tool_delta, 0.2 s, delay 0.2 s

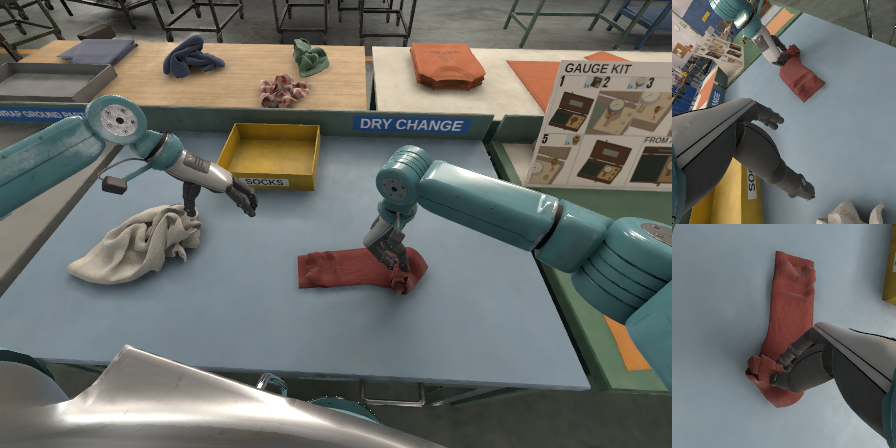R 128 502 273, 53 78 -33, -66 62 42, 3, tips 15 33 125, 21 52 126, 4 52 126. L -234 434 361, -8 100 -1, -99 -8 -12, 96, tips 15 12 123, 21 -106 124, 4 -106 125. Base. Head 15 53. Camera 1395, 0 80 60, 100 0 0

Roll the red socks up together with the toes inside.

R499505501499498498497t501516495i499492497m500495498 L500500500t500500500i500500500m500500500 B500500500 E499500
